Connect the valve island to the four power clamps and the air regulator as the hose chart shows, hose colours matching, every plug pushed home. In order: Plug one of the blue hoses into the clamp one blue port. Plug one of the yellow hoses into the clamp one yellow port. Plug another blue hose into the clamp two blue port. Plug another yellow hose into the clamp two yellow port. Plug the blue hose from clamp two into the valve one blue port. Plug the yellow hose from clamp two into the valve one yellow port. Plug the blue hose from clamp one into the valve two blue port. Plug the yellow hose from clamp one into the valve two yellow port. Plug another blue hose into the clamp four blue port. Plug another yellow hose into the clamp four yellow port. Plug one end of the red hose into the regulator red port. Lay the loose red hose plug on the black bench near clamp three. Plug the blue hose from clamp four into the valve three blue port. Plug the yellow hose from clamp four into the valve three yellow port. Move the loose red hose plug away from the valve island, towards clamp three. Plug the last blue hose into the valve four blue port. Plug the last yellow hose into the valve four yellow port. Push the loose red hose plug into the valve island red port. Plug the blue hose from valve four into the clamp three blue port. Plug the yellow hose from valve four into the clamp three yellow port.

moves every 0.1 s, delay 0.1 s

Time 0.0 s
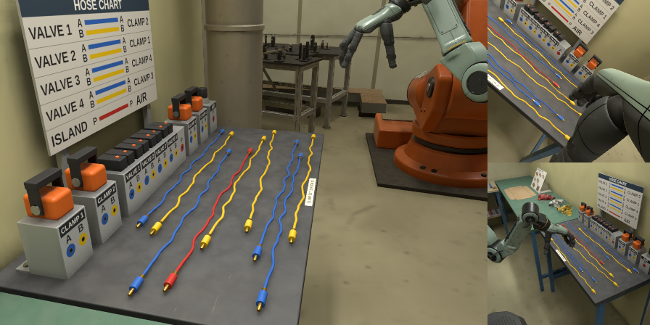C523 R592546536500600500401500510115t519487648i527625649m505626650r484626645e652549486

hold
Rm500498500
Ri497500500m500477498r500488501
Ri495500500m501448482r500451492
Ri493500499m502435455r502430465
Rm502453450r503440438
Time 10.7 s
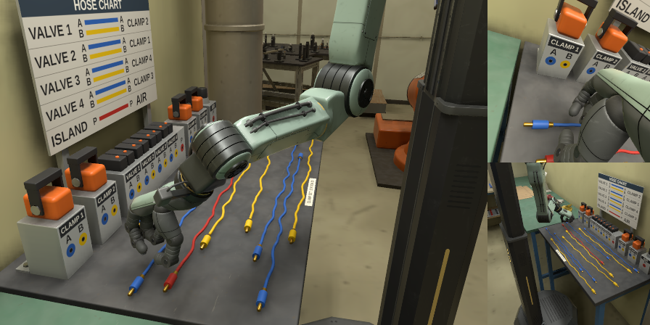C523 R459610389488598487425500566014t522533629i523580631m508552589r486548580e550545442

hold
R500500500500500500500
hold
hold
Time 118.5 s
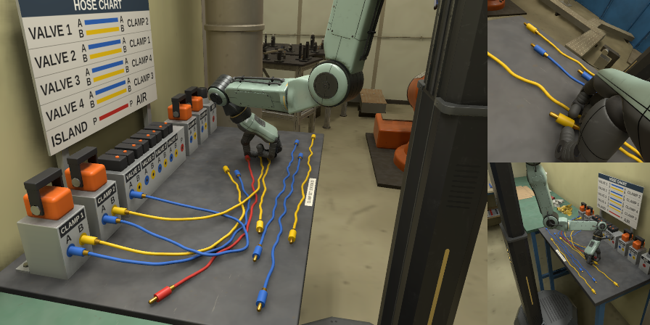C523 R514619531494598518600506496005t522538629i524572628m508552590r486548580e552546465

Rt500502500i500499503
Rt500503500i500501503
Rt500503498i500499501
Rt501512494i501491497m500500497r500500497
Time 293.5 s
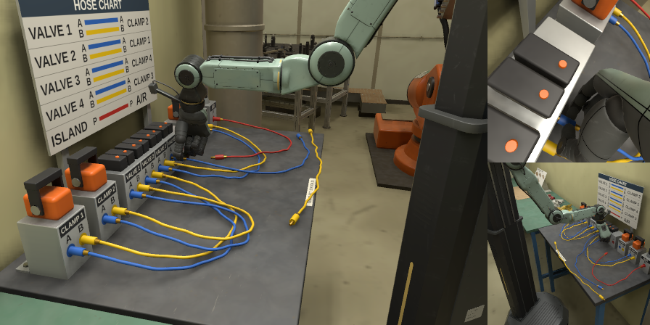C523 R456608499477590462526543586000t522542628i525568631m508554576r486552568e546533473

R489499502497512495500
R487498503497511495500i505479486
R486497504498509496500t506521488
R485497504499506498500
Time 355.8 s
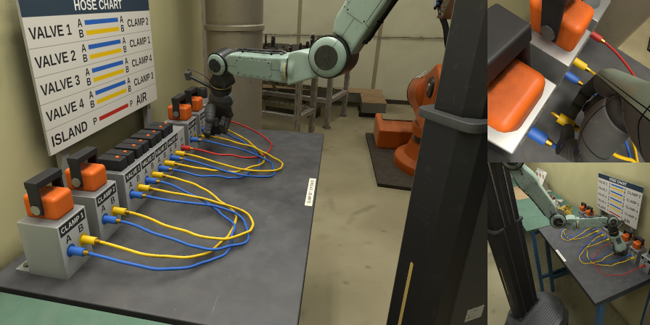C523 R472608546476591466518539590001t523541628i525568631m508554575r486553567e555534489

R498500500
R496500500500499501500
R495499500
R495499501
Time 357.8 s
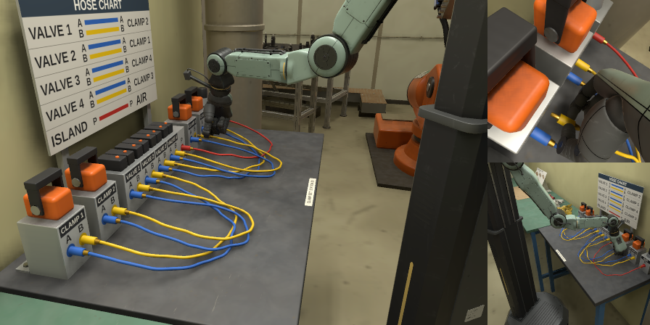C523 R471608546476591465517539591001t523542628i524568631m508555574r486552566e555534489

hold
Rm500499501r500500501
hold
hold
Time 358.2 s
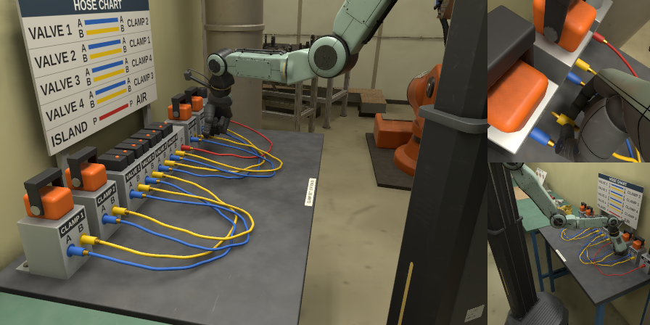C523 R471608546476591465517539591001t524541629i524568631m508554575r486552567e555534489

R501499499500501500500
hold
hold
hold
hold
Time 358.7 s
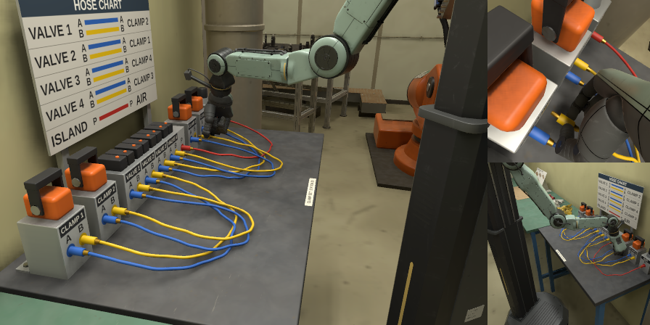C523 R471608545476591466517539590001t524541629i524568631m508554575r486553567e555534488

hold
R498500501500498501500
R496500501501496501500
R496499502
R495500501
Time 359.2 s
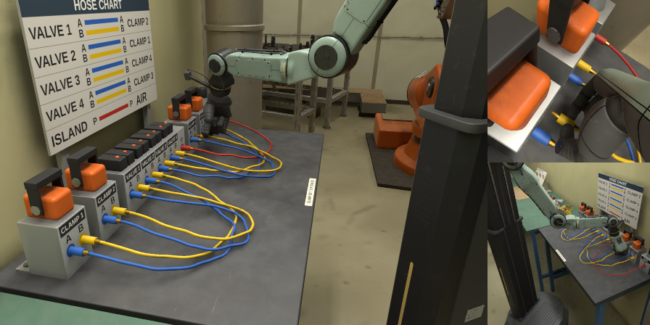C523 R470608546476591466514538591001t524541629i524568631m508554575r486553567e555534489

R495500501
R496499501
R496499501
R496500501t501511495m500500501r500499500
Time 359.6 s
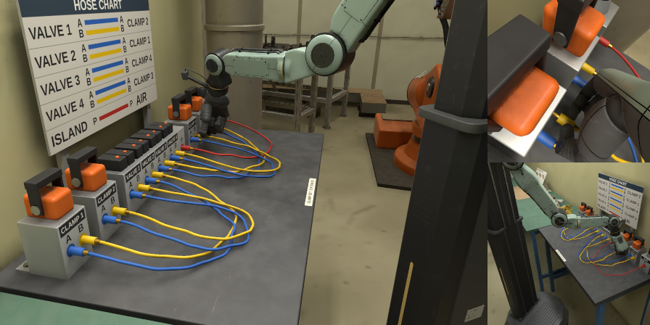C523 R468608546476591465514538591001t524541629i524568631m508554575r486553567e553533490

hold
Rt502513493i503487492
Rt502516492i503485491
Rt503518490i504483489
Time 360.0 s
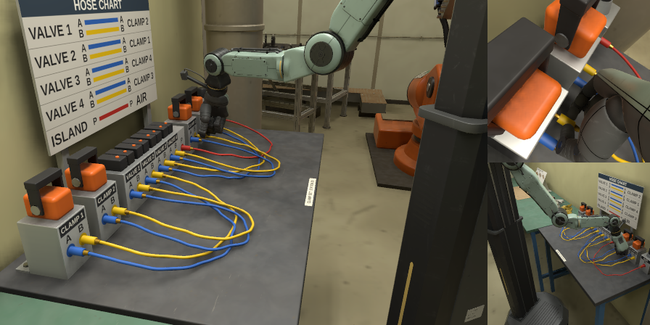C523 R468608547476591466514538591000t524542628i526569631m508554576r486552567e552533490

Rt503520489i503480487
R496499500499503499500t503522487i504478485
R494499501497509497500
R491498502497512496500
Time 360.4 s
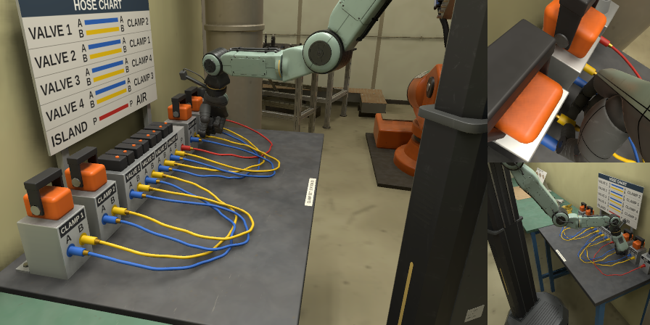C523 R467608547475590465523540588000t522543628i524568631m508554576r486552567e550531491

R489498502497513495500
R489498502496513495500
R488497502497512495500
R486497503498510496500
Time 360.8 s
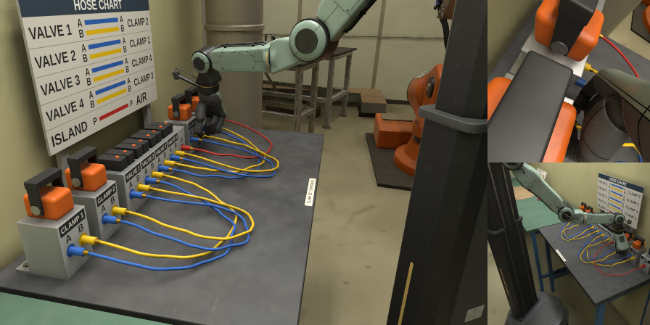C523 R465608547476590465541542581000t519543628i524568631m508554576r486552567e541524496

R484497504499506498500t507521488
R486497503499503499500
hold
hold
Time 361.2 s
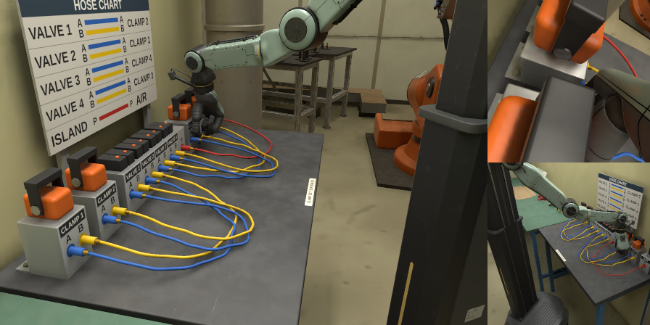C523 R464608547476590465547543577000t517544627i524569631m508554576r486552567e537520498

R497498501
R504499499
R504500499
R503500499
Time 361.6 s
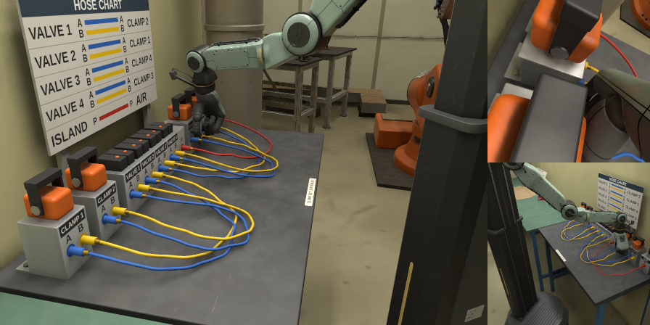C523 R465608547475590465546543578000t518543628i524568631m508554576r486552567e539522496

hold
hold
R502500500
hold
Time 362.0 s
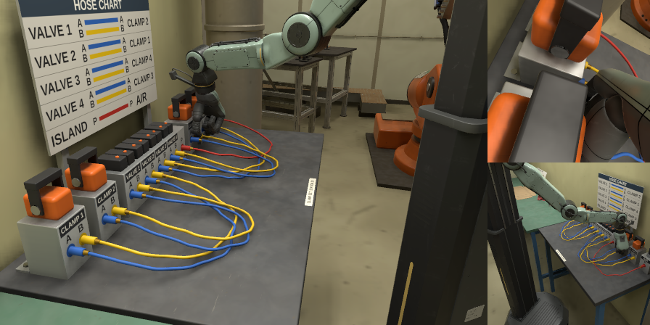C523 R465608547475590465546543578000t519543628i524568631m508554576r486552567e539522496

R502500499500500500500
R501499500501495502500
R501499500503490504500t506522488
R500499500504487505500t505520489i504480487
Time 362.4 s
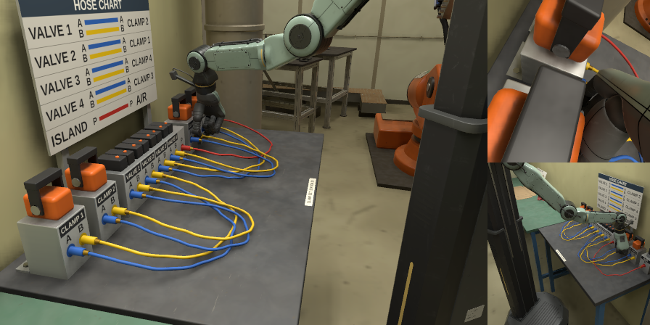C523 R465608547476590465539542582000t519543628i524568631m508554576r486552567e542525495

R499499500503489504500t504516491i504483490m500500499
R497498500500500500500t504518490i504481488
R494498499498511496500t504520488i505479486
R491498499496515495500t504522487i505478485
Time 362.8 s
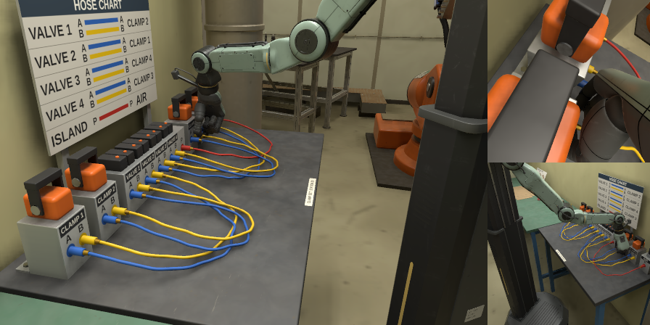C523 R465608547476591465538542582000t519543628i524568631m508554575r486552567e541524495

R489498500496515495500t505521488m500500501
R487497501497512496500
R486496501499507497500t509520489
R486496500500503499500
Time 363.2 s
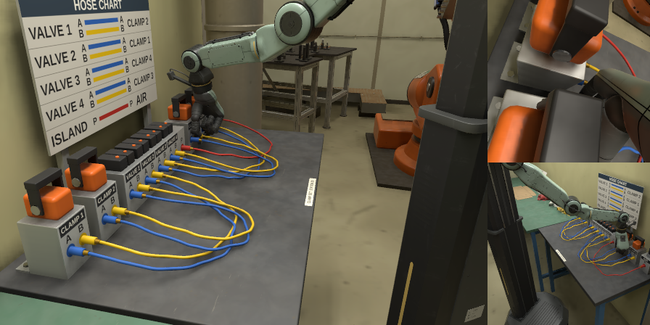C523 R464608547476591465556542572000t515544627i524569631m508554576r486552567e532515500

hold
hold
R495498499
R503500499
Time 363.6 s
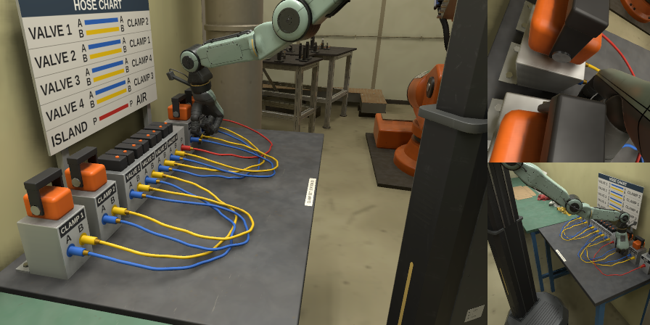C523 R464608547475590466555543572000t516544627i525569631m508554576r486552567e534516499

R504500499
hold
hold
R502500500t506516491i503483490
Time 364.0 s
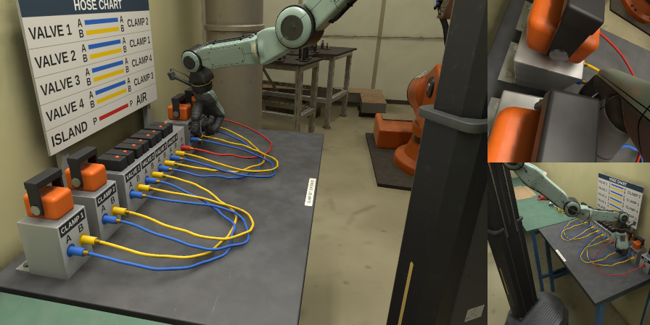C523 R464608547475590465555543572000t517543628i525568631m508554576r486552567e535518498

Rt502506497i501494497
Rt499500500i499500500
Ri499501500
Rt501500500i500501500
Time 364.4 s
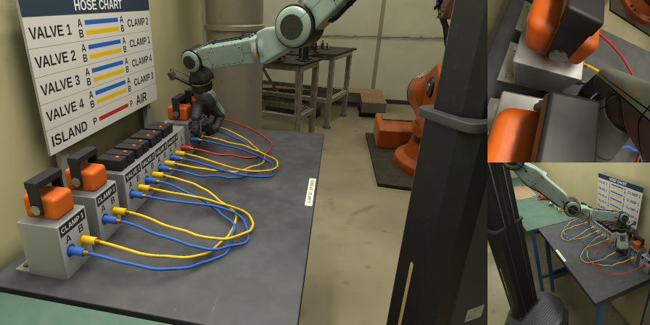C523 R464608547476591465555542572001t516541628i524570631m508554576r486552567e535518499

R501500498t501500500i500501500
Rt501497499i500503499
Rt502493500i499507499m500499504r500499504
Rt504491501i499509499m500499507r500499506
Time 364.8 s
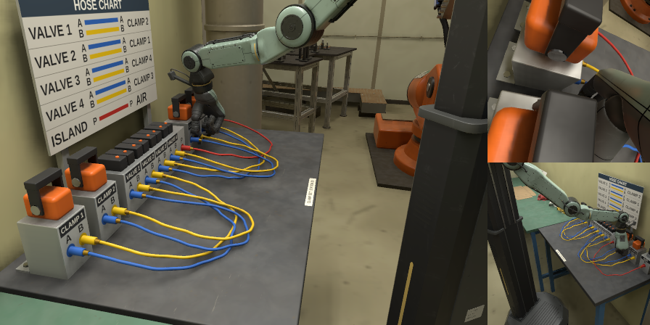C523 R465608547476591465555542572008t518537628i524575630m508553578r486551569e535518498

Rt504495501m500500507r500499507
Rt504497501i499502500m500500507r500499507
Rt505498501m499500506r500499506
Rm499499505r500498505
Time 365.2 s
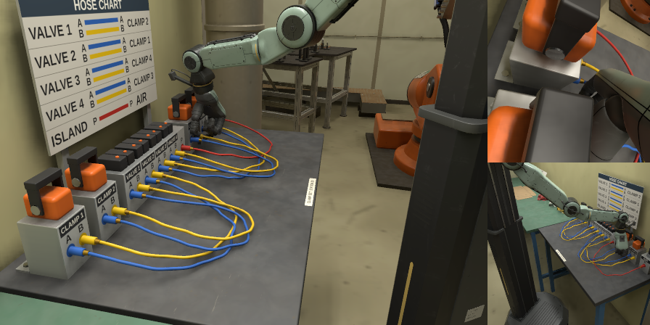C523 R465608546476591465555542572012t520534628i523579630m508553586r486550577e536519498

Rt505499501i500499500m500500503
Rm500500502
R498498502t505498500
R502491504t505498500
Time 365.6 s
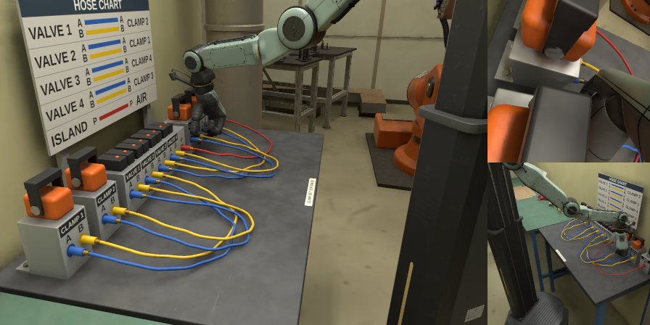C523 R466608546476591465555542572012t521534629i523578630m508552589r486548580e536519498

R507483506t506498500
R513481504502497500500
R519482502504493499500
R522483500505491499500t498498500i500503500
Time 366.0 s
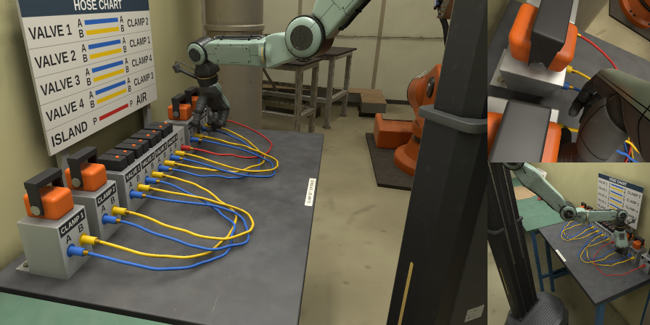C523 R471601548478592467551540576014t527533629i523578630m508552589r486548580e544526494

R524483499507490500500t496495500i499506500
R527483498508488500500t496492501i499509500
R527483498508487499500i499507500
R527483498508488499500t499496500
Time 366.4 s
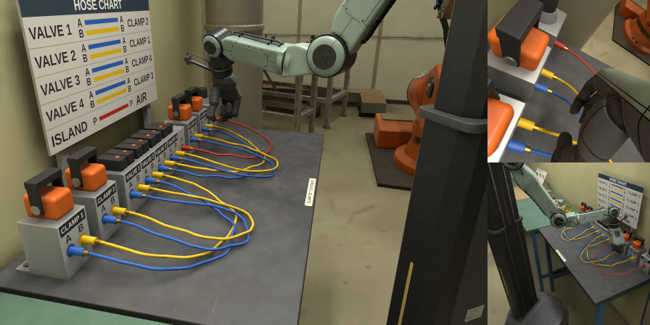C523 R482593548483595475537530588025t523526629i522587630m508553590r486548580e557536486

R525484498507489500500
R520488499506490500500
R513492500504493499500
R506496500
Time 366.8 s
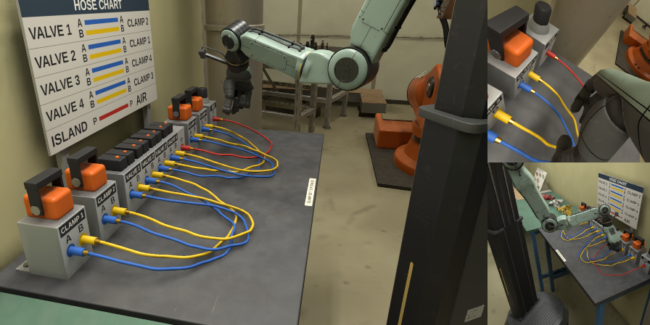C523 R491588547486597482524521595027t522524629i522588630m508553590r486548580e566541481

hold
R500501500500500500500
hold
hold
